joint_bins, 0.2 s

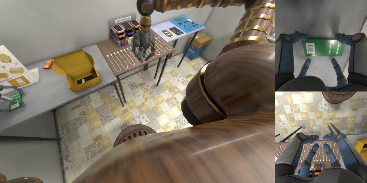R joints 67 108 -88 126 106 -81 13, 540 -288 1053, 0 0 -100, 71 71 0, 30, tips 0 -25 179, 25 0 179, 0 25 179, -25 0 179. L joints 55 80 -86 43 81 -85 -142, 767 702 847, 0 0 -100, 64 77 0, 128, tips 0 74 179, 73 0 179, 0 -74 179, -73 0 179. Torso joints 269. Base. Head -26 61. Camera 96 -28 1496, 43 -22 -88, -44 -90 0

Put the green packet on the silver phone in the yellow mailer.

128 128 128 128 128 128 128 39 128 128 128 128 128 128 128 128 128 128 128 128 127 128 122 125 133 133 127 169 128 131 128 131 128 128 128 124 128 125 128 128 129 128 128 128 128 128
